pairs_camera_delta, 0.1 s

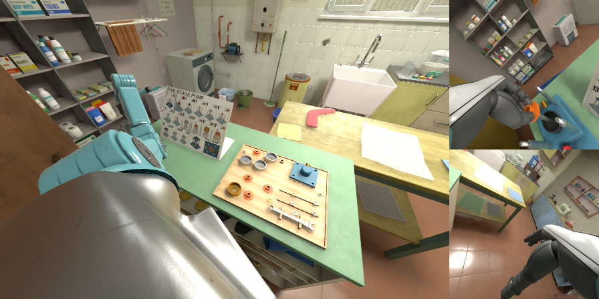R 536 394 51, 0 71 70, 92 -27 28, 96, tips 15 -12 123, 21 106 124, 4 106 125. L -450 -146 729, 0 71 70, 87 35 -35, 13, tips 15 -33 124, 24 -61 125, 7 -61 125. Base. Head 53 45. Camera 1459, 0 -71 -70

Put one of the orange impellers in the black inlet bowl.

R: position x=+0 y=+0 z=+0 | L: position x=-1 y=+15 z=+14 grip=-13 thumb thumb_x=+1 thumb_y=-14 thumb_z=-5 index index_x=-2 index_y=+7 index_z=-2 middle middle_x=+0 middle_y=+7 middle_z=-3 | base forward=+0 left=+0 turn_left=+0.0
